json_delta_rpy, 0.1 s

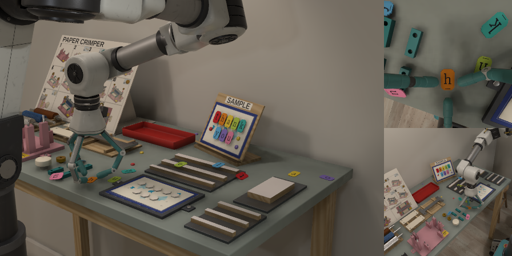R 372 107 -12, 1 4 -100, -27 -96 -4, 32, tips 0 -22 167, 20 11 167, -20 11 167. Base. Camera -518 -753 510, 81 51 -29, 53 -85 0

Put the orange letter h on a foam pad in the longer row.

{"arm": {"position": {"x": 0.5, "y": 0.3, "z": -0.8}}}
